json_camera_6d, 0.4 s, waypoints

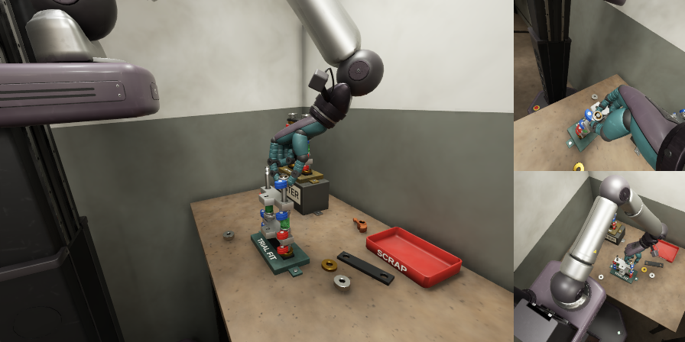R 58 16 487, -11 99 10, -79 -15 60, 7, tips 15 32 124, 16 63 125, 7 45 63, -10 43 56, -22 42 51. Base. Camera 372, -6 -95 -30
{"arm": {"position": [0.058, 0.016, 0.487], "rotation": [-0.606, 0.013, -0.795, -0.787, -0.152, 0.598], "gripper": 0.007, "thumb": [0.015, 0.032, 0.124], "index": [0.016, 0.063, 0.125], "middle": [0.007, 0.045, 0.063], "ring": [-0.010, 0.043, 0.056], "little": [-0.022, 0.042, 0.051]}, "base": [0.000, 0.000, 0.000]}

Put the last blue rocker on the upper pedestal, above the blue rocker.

{"arm": {"position": [0.061, 0.047, 0.497], "rotation": [-0.606, 0.014, -0.795, -0.787, -0.151, 0.598], "gripper": 0.000, "thumb": [0.017, 0.046, 0.119], "index": [0.018, 0.049, 0.120], "middle": [0.007, 0.045, 0.063], "ring": [-0.010, 0.042, 0.056], "little": [-0.021, 0.041, 0.051]}, "base": [0.000, 0.000, 0.000]}
